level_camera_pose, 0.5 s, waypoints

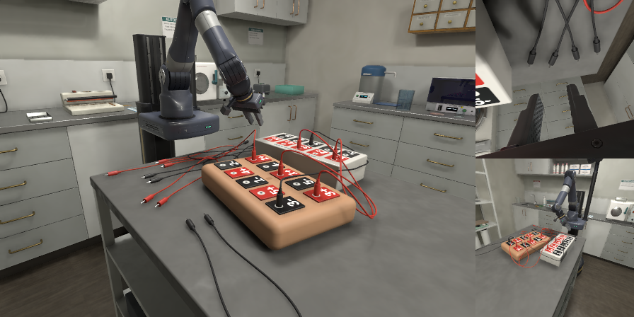R 69 203 971, 37 77 51, -81 1 59, 31. Base. Camera 1170, 1 34 94, 100 -2 0
R517551493537577551419501559031 B500500500

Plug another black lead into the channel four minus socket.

R517563495573561529462501593031
